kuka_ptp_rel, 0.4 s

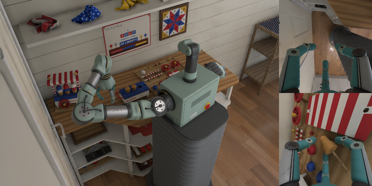R joints 27 51 -64 122 146 107 60, 456 -325 38, 62 -33 -71, -62 34 -70, 58, tips 0 -37 146, 32 19 147, -32 19 146. L joints 134 71 -99 128 -108 135 -54, 304 336 417, 0 0 -100, 42 -91 0, 60, tips 0 38 147, 33 -18 146, -33 -19 147. Torso joints 458. Base. Camera -633 795 1395, 59 -43 -68, -62 -79 -4

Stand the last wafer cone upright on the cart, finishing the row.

R: GRIP(47.0)
R: SET_thumb({thumb_x 0.0, thumb_y 5.8, thumb_z 0.1})
R: SET_index({index_x -5.3, index_y -3.0, index_z 0.1})
R: SET_middle({middle_x 4.0, middle_y -2.9, middle_z 0.1})
L: GRIP(59.8)
